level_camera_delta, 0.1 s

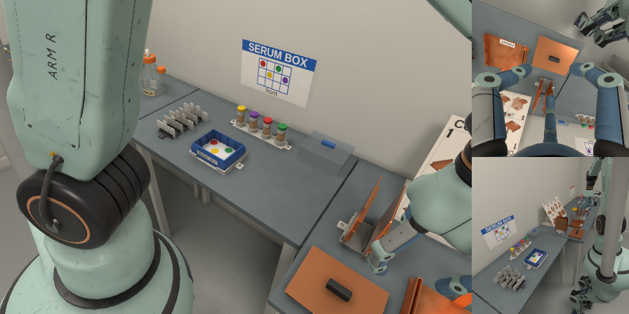R 230 311 160, 0 100 0, -66 0 75, 64, tips 0 -39 147, 35 20 147, -35 20 147. Base. Camera 601, 2 67 75, 100 -3 0

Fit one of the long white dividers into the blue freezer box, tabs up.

R478504536500503500480t500512500i489494500m511494500 B500500500
